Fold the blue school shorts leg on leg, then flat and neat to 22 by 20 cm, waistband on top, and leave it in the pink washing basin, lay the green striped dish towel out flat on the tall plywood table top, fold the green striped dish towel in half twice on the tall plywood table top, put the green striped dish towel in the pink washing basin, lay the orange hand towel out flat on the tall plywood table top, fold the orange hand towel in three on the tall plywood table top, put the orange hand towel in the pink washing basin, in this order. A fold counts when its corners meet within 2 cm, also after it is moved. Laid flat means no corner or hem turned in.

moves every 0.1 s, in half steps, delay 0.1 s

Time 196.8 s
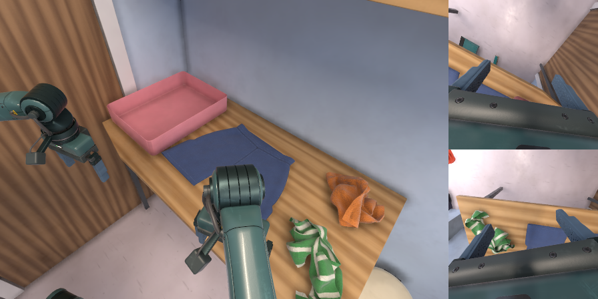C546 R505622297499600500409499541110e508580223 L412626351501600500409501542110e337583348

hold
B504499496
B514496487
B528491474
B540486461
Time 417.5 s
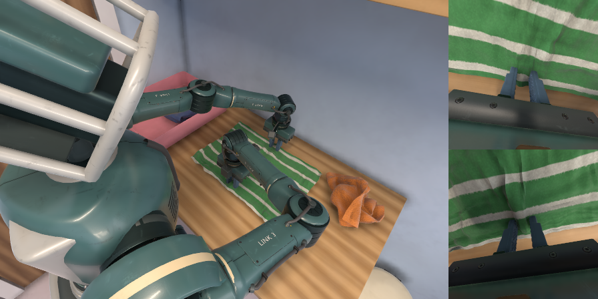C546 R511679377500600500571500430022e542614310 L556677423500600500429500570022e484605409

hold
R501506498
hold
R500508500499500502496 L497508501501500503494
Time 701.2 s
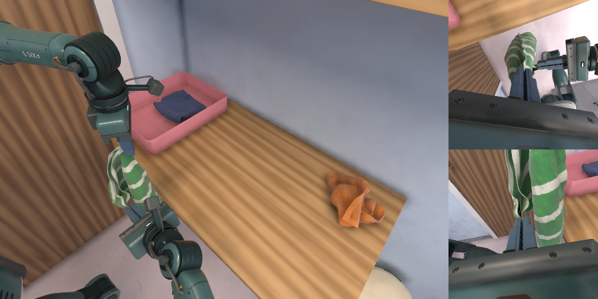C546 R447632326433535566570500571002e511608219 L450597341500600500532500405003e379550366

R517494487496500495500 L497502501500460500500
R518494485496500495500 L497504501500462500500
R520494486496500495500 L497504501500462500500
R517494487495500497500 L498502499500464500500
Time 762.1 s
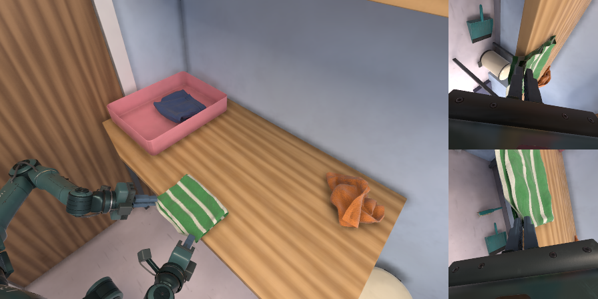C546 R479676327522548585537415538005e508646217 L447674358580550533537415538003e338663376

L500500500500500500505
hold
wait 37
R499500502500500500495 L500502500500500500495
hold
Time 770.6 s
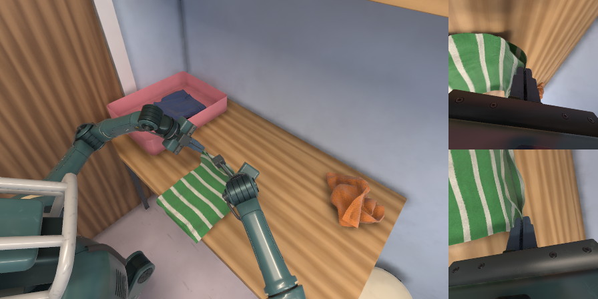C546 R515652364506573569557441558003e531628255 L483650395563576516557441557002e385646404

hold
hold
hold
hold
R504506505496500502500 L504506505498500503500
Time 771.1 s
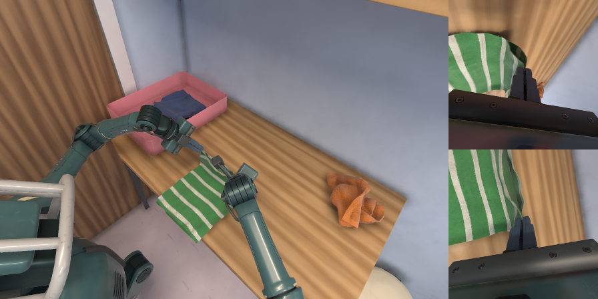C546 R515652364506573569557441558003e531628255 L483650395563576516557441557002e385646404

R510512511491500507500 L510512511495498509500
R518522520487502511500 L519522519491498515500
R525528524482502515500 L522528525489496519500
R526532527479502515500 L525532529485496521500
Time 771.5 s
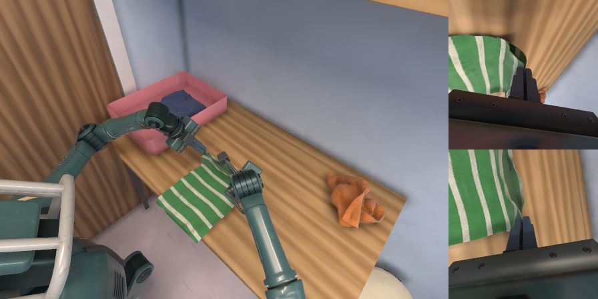C546 R519656367501579562561451562003e530629261 L486655399555583512561451562002e391645403

R526532527480502514500 L525534529485496521500
R526534527481502512500 L526534527489496519500
R525534524484502511500 L524534526490498517500
R524534526484500511500 L524534526489498514500
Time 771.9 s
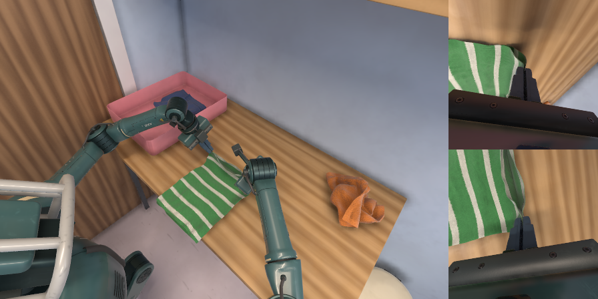C546 R524663373493586550566466567003e528631272 L492662404542591504566466567002e401645400

R526534527485500510500 L526534527489498514500
R524534526487502511500 L525536524490498513500
R523534523488502509500 L523534523492500514500
R518526520489500507500 L518528520494500510500
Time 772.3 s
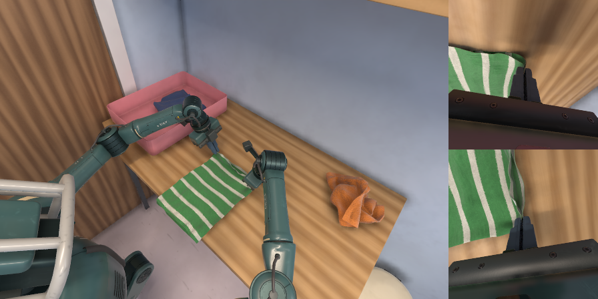C546 R529671378487590541568478570003e524634282 L497669410532595497569479570002e410644396

R512520514492500505500 L512518514496500507500
R506510506496500502500 L505508508498498503500
R502502501 L502502501
hold
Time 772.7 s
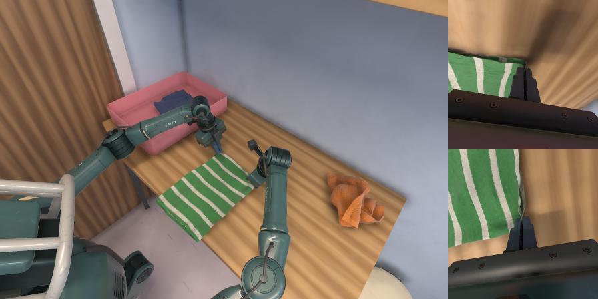C546 R531673380484591538569483571003e522635287 L499672411529596495569483570002e414643394

hold
hold
R500502500500502500510 L500502500500500500510
R502504501499502502507 L500504500499500502508
R503506499 L500504500
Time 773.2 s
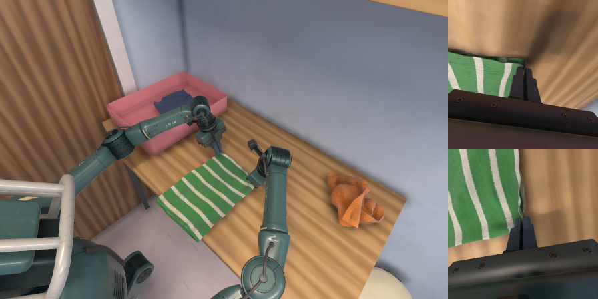C546 R531673380485591538569483570011e522635287 L499672411529596495569483571011e414644394

R502506501 L502504501497502501504
R502504501499500502506 L503504502
R502502504499500502510 L503504502497500501505
R506502506499500502500 L506502506499500502500
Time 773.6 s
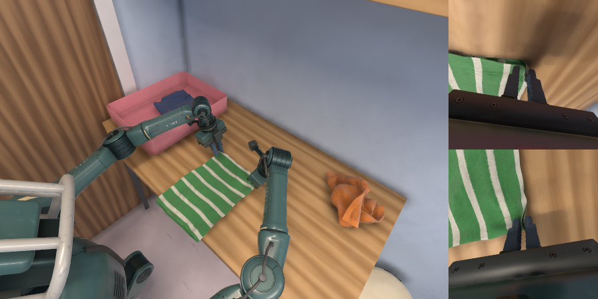C546 R532674380483591537570484570017e521636288 L499673412528596494569484570019e416644393

R508500510497500501505 L508500510499500502504
R511500513 L512500512499500502500
R512498514499500502504 L513500513499500502505
R515500514500500500500 L515498514500500500500
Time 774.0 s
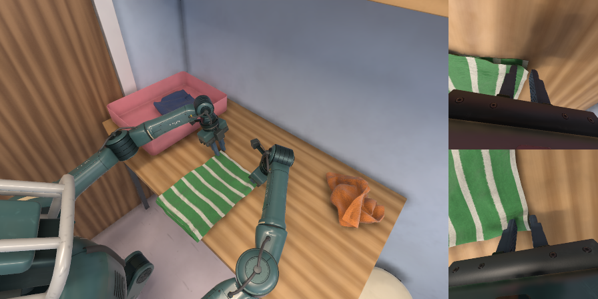C546 R533674382483592536570486570028e517636293 L501673414527596492570486570027e420642390

R515500514501500498506 L515498514501500498505
R514498515502500497500 L512496514504500498500
R514494515505500496505 L514494515505500496506
R512490514506500494500 L514492515506500494500
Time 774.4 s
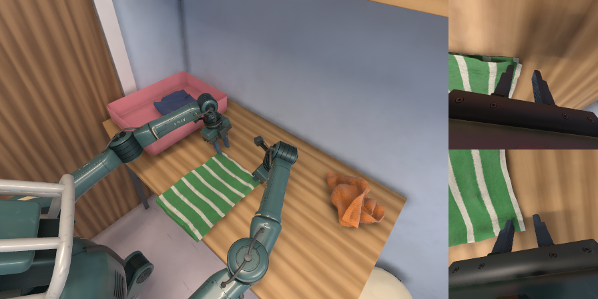C546 R537674385484592537569484570038e513635298 L504673417528596494570484570038e425639386

R512488512506500494504 L511488513506500494504
R508484507508500491500 L508482507510500492500
R502476501512500488505 L502478501512500488504
R498468496514500488500 L497470498513500487500
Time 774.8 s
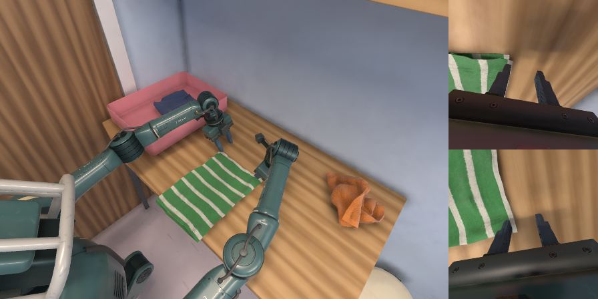C546 R539671387489590541568477569047e516634295 L506670419533594499568477569047e422639388

R496462495514500488503 L496462495513500487504
R495464492513500487500 L497464493513500487500
R492470490512500488503 L493470491512500488500
R485476486510500492500 L485478486508500491500
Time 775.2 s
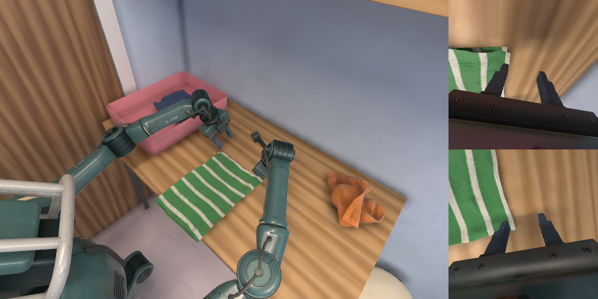C546 R538664386498587550565463566054e521631286 L505662418542590508565464566051e413640394

R480480479509500493500 L478478478505500491505
R471482471507500492500 L471482471505502491500
R464482462506500494505 L465484465505502491500
R458486456506500494500 L457488458505502491500
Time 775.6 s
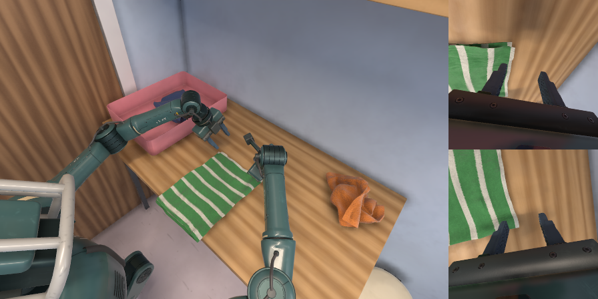C546 R532659381502583555563456564058e526629276 L500658413548587512563456564056e404641399

R456490453506500494500 L456488453504502493504
R461494460506500494500 L462492459503502495500
R469498470 L472496469502500497500
R484500484501500498500 L484500484
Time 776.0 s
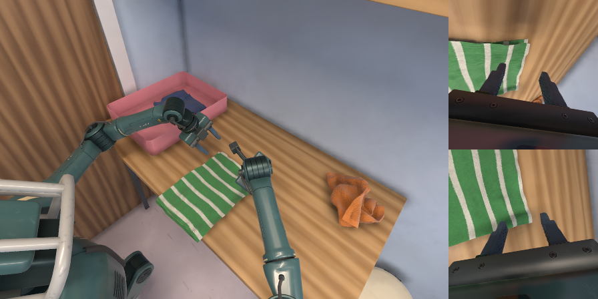C546 R524657372506581559561450561059e529627266 L491656404553584515561451562060e394643402

hold
hold
hold
B496500500
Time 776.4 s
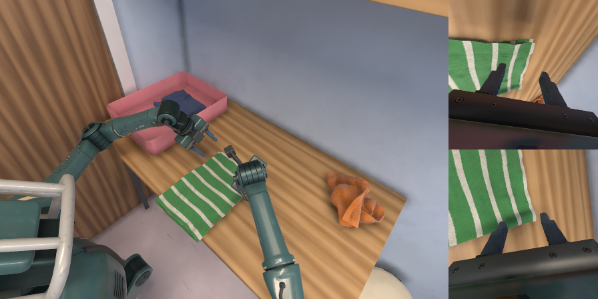C546 R523657371507580559561450561059e529627265 L490656403553584515561450562060e394643402

B484500500
B468500500
B454500500
B446500500
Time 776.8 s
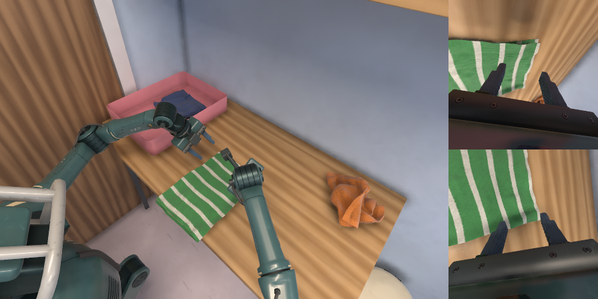C546 R517657365506580559561450562059e521627257 L484656397553584515561451562060e386643394

B445500500
B449500500
B459500500
B473500501
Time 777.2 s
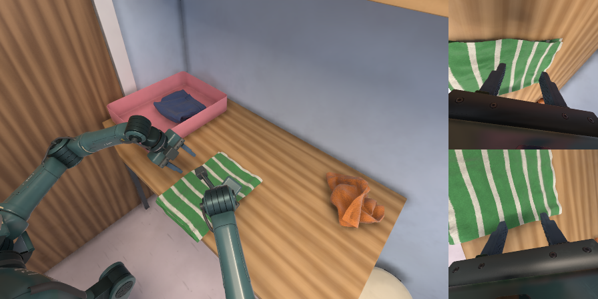C546 R501657349506580559561450561059e506627242 L468656380553584515561450562060e371643379

B489500501
hold
hold
hold
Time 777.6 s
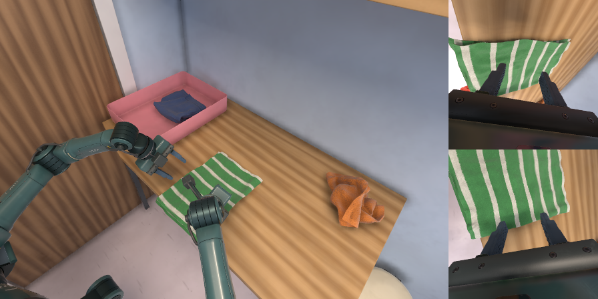C546 R497657346506580559561450562059e504627240 L465656377553584515561450562060e369643377

hold
hold
R492500490503500499500 L492500490502500497500
R480502479505500496503 L481502481504500493503
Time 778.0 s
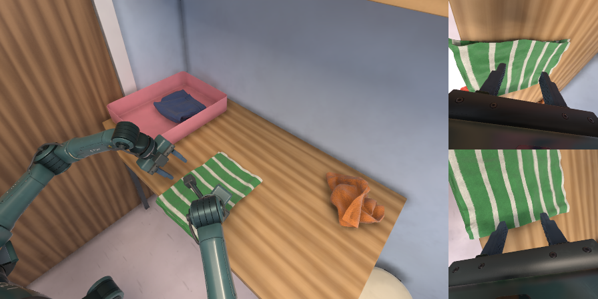C546 R497657345506580560561449561059e504627239 L465656377553583515560450562060e368644377

R469502465510498492500 L467502469508502491500
R460506457512498491500 L459506459509502489500
R458512454515498490500 L457510455511502486500
R458516456516496489503 L457514458512502484500
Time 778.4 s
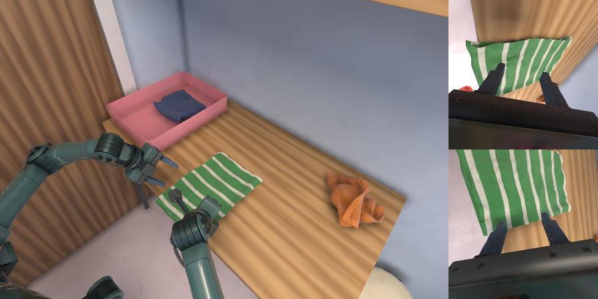C546 R489658337511574566556440557062e506628230 L457657369561577520556441558063e358647379

R463520461516496489500 L462518463512504484500
R468522467515498490500 L467520469511504486503
R475524476515498490500 L472524474511502486500
R482528480516498489503 L477528477512502484500
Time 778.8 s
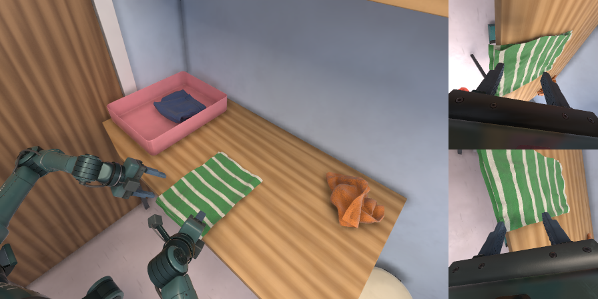C546 R482663330515565575550430551065e508632222 L449661362569567526550430551066e348651379

R484536484517498487500 L482536480514502485500
R487544487515498486500 L484544484514502485503
R489554491514498488500 L487554487513502487500
R491554495514498488500 L489556491513502487500
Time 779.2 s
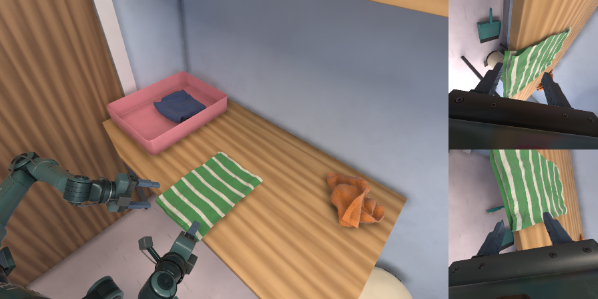C546 R479672327520554582542420543068e509640219 L446670359577556531542420543069e340658378

R495546497512500491500 L492546493509502489500
R497532498509500493503 L496532495507502492500
R500516500 L499516497
hold
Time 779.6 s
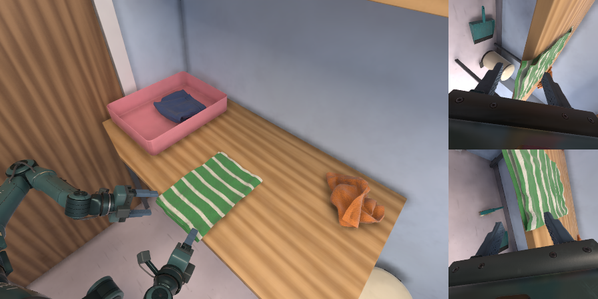C546 R478680326522548585537415538071e509647218 L445678358580550533537415538069e336664376

R500500500
R500500500
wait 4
R503500502 L502502504
R507502504 L506502506e504512498
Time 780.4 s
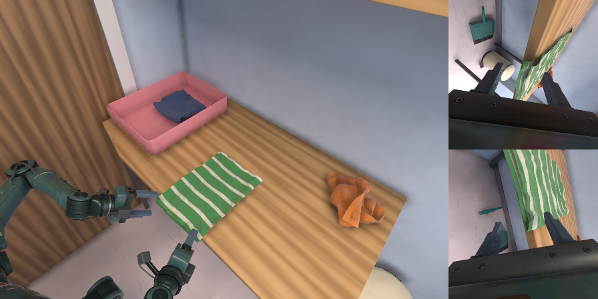C546 R478680326522548585537415538071e509647218 L445678358580550533537415538069e336664376

R509502505 L508502507
R509502508 L508504507
R509502508500500500497 L509502508
R509500508 L509502508
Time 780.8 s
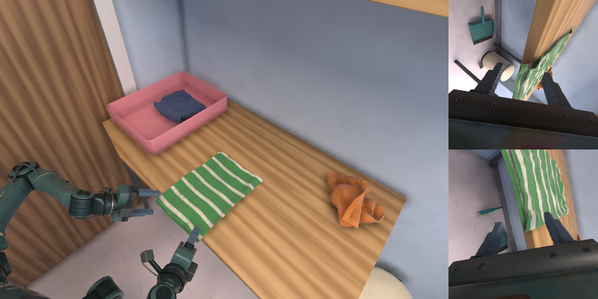C546 R480680328522548585537415538069e509647219 L447678360580550533537415538069e337666376

R509500505 L509502508
R510500506 L508502507
R509502508 L508502507
R509502508 L509502508
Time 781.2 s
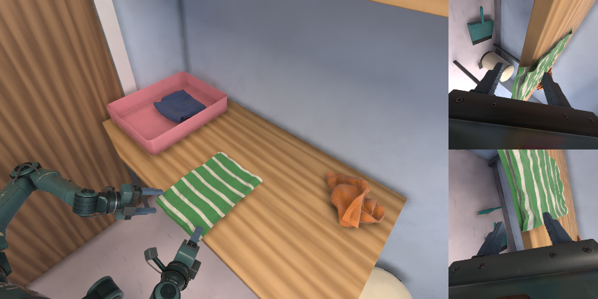C546 R482680329522548585537415538068e509647219 L448679361580550533537415538069e338666376

R508500507 L509502508
R509500508 L509500508
R508500507 L508500507500500500497
R508500507 L508500507
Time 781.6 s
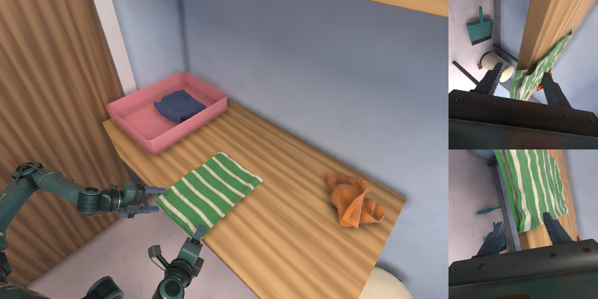C546 R484680331522548585537415538068e509647219 L450679363580550533537415538067e339666376

R507500504 L508500507
R507500504 L507500504
R505500503501500498497 L505500503
R502500504 L504500505
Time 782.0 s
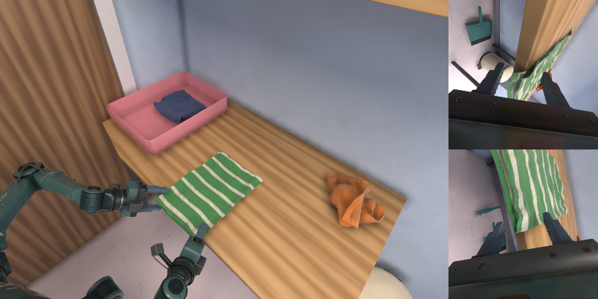C546 R486680332522547585537415538067e509647219 L452679364580550533537415538066e340666376

R501500503500500500493 L502498504500500500494
R502496501 L502494501
R500490500500500500493 L500492500500500500487
R500488500 L500490500
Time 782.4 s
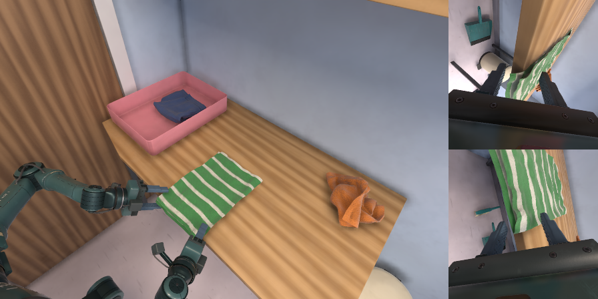C546 R486679332522547585537415538053e509647219 L452678364580550533537415538052e340666376

R498490499500500500490 L498488499500500500491
R498490499 L498490496
R498490496500500500482 L496492495500498500482
R496492495 L494492494
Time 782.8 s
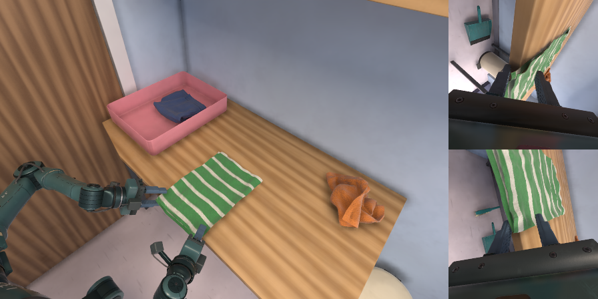C546 R485678332522548585537415538035e509646219 L451676364580550533537415538034e341665376

R496490495501500498484 L494492494501500498484
R498492496 L493496496
R499494497 L495498497
hold
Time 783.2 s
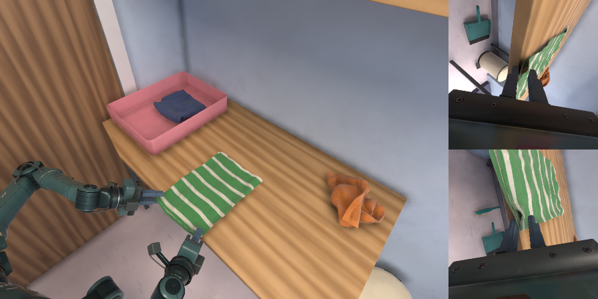C546 R484676331522548585537415538019e509645219 L450675363580549533537415538018e340665376

hold
hold
R498502499500500500496 L500502500500500500496
R498502499500500500492 L500502500499500502493e498490503
R498502499 L498502499e499492502
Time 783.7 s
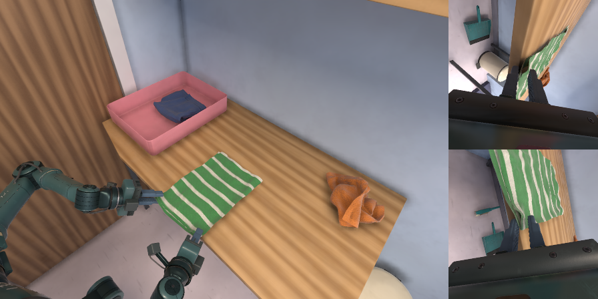C546 R484677330522548585537415538011e509646219 L450675363580549533537415538013e340664377

L498500499500500500496
R498502499 L499504497
R498504499499500502496 L501502498500500500497
L499502497
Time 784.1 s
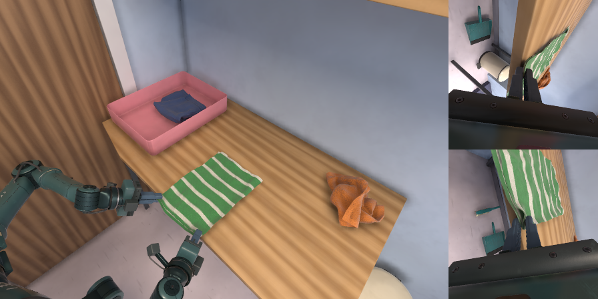C546 R484677330522548585537415538006e509646219 L450675362580550533537415538003e340664377

R498502499502500501495 L498502499
R498502499
R498502499500500500500 L500502500
hold
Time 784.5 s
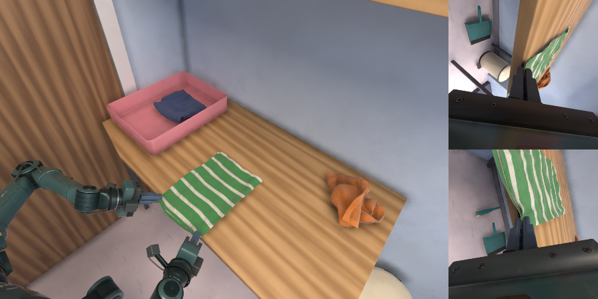C546 R483678330522548585537415538003e509646218 L450676362580550533537415538003e340665376

R500500500
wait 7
R502494501499500502500 L502496501496500502500
R505486503495500504500 L502488504495500504500
R508478507491500507500 L505476508493500508500
R508470510490500508500 L508470510492500509500
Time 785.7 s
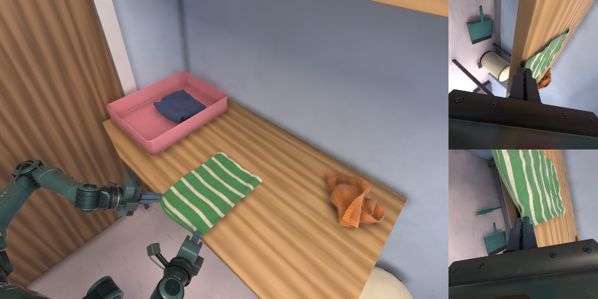C546 R484676330521550584539417539003e509644219 L450674363579552532539417540003e341663377

R513464513487500511500 L513462513488500512500
R516458516485500514500 L518458517485500514500
R518456520485500514500 L518454520486500515500
R522456522486500512500 L520456521489498514500
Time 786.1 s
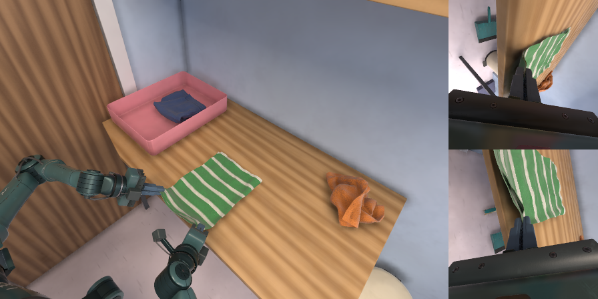C546 R487668334516559579546425547003e508636222 L453666366574562526546425547003e348657378

R523456523487502511500 L523454523489498514500
R525456524487502511500 L526456527489498514500
R526458527486502512500 L529460529489496514500
R528462531484502511500 L530464532490496513500
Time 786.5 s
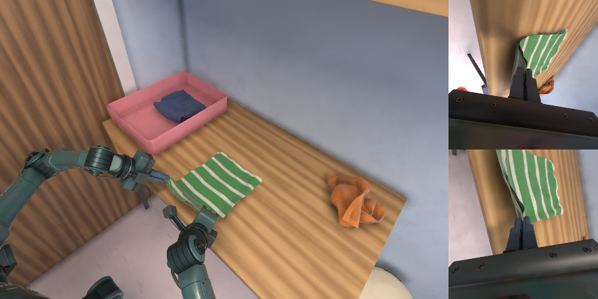C546 R492658339512568573552434554003e507630229 L458657371566572522553435553003e359650378

R530470532485502510500 L532470533490496513500
R530478532487502511500 L531476535489496514500
R532484533488502509500 L532484533492498514500
R533488534488502509500 L533488534493498512500
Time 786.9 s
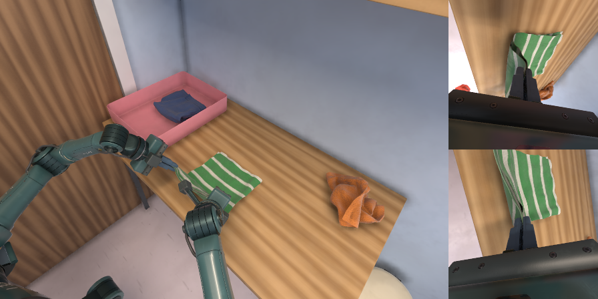C546 R499652345506576565558445559003e504627239 L465650377558580517558445560003e370644376

R535490535489502507500 L534492537493498512500
R536492538489502507500 L536492538493498512500
R537494539489502507500 L537494539493498512500
R537494539490500508500 L537496539493498512500
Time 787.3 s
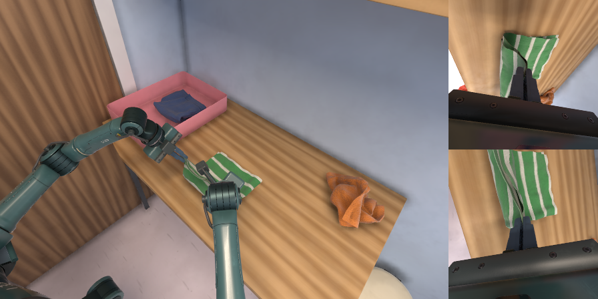C546 R506650353502582558562453563003e500626251 L472649385550586513563454563003e381638372

R535496535490500508500 L532496536494498510500
R529498529491502507500 L528498531496496507500
R522498522493502503500 L521498524497498505500
R516500516496502502500 L515500518498498503500
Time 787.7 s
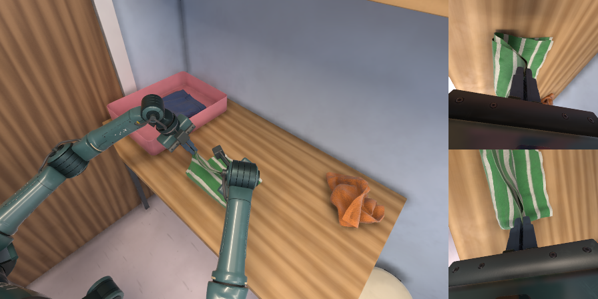C546 R513650360498585552564461566003e493625264 L479648392544589509565461566003e392633365

R509500508
R503500502
L500498500
hold
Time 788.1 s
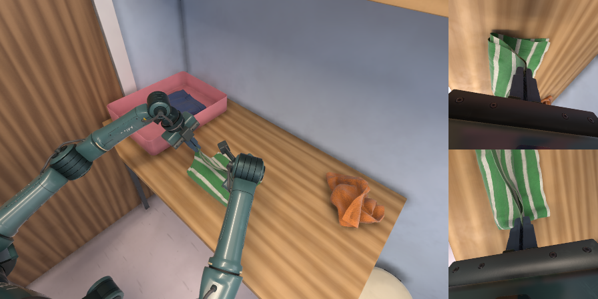C546 R514650361498586551565462566003e491625266 L480648393543590509565462566003e393632364

L500500500499500502500
hold
hold
hold
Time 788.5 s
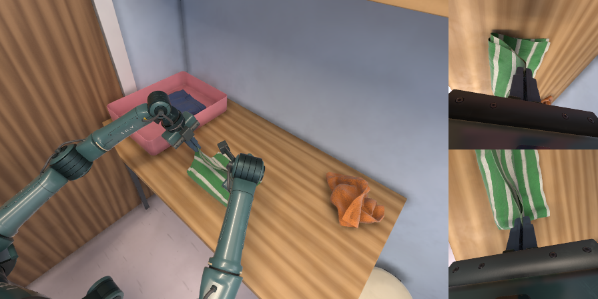C546 R514650361498586551565462566003e491625266 L480648393542590509565463566003e394631363

R500502500
Re503496499 L500502500e497498505
Re505492499 Le496496507
Re508490495 Le492496509
Re510488495 Le492494509
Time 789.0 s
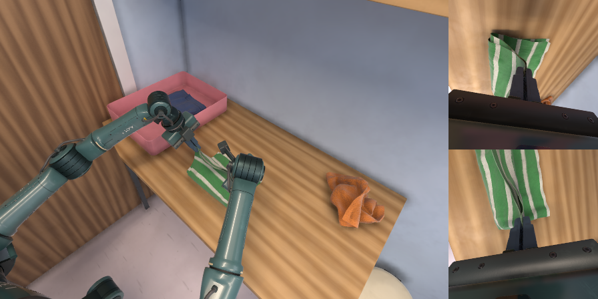C546 R514650361498586551565462566003e492624265 L480648393542590509565463567003e393631364

Re511484493 Le491492511
Re511482493 Le491490511
Re511482493 L500502500e488488512
R500502500e510482495 Le489486510
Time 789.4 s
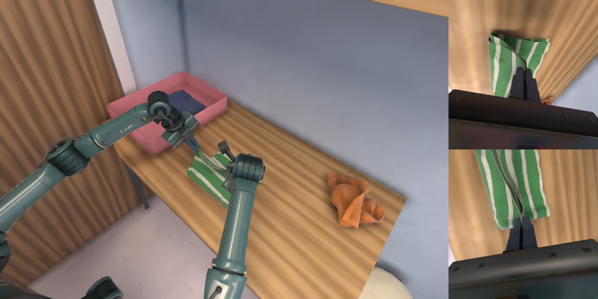C546 R514650361498586551565462566003e494620263 L480648393542590509565463567003e391628366

Re509482493 Le490486508
Re508484495 Le491488507
Re507484497 Le493490508
Re507482497 Le493488508
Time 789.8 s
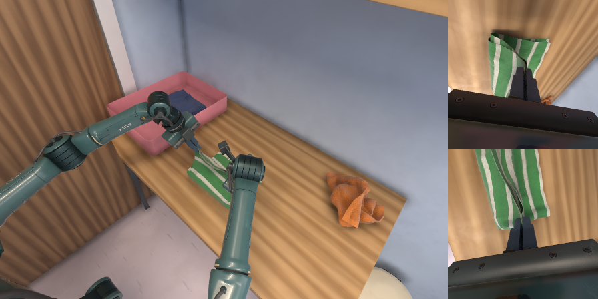C546 R514650361498586551565462566003e496616262 L480649393542590509565463567003e390626368

Re507482497 Le493486508
R500500500e507482497 Le492486505
Re505482499 L498500499500502500500e493484508
Re505482499 Le494486506
